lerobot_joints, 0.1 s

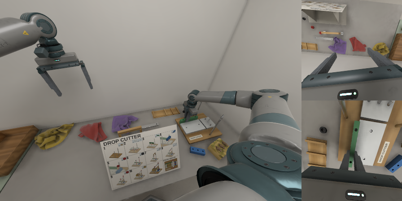R joints 58 76 -84 95 81 -66 -58, 486 -570 882, -1 1 -100, -98 21 1, 16. L joints 106 20 -87 74 -78 102 -124, 682 99 1285, 0 0 -100, 0 100 0, 128. Torso joints 836. Base. Camera 130 -41 1570, 68 -35 -64, -46 -89 0
{"right_j1.pos": 58.4, "right_j2.pos": 76.2, "right_j3.pos": -84.0, "right_j4.pos": 94.8, "right_j5.pos": 80.5, "right_j6.pos": -66.1, "right_j7.pos": -57.9, "right_grip.pos": 13, "left_j1.pos": 106.2, "left_j2.pos": 19.8, "left_j3.pos": -87.1, "left_j4.pos": 73.9, "left_j5.pos": -77.5, "left_j6.pos": 102.1, "left_j7.pos": -124.1, "left_grip.pos": 100, "t1.pos": 835.6, "forward.pos": 0.0, "left.pos": 0.0, "turn_left.pos": 0.0}

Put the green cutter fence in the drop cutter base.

{"right_j1.pos": 57.7, "right_j2.pos": 75.5, "right_j3.pos": -84.3, "right_j4.pos": 94.1, "right_j5.pos": 79.8, "right_j6.pos": -65.2, "right_j7.pos": -57.6, "right_grip.pos": 5, "left_j1.pos": 106.2, "left_j2.pos": 19.7, "left_j3.pos": -87.1, "left_j4.pos": 73.7, "left_j5.pos": -77.5, "left_j6.pos": 102.2, "left_j7.pos": -124.2, "left_grip.pos": 100, "t1.pos": 835.3, "forward.pos": 0.1, "left.pos": 0.1, "turn_left.pos": 0.0}
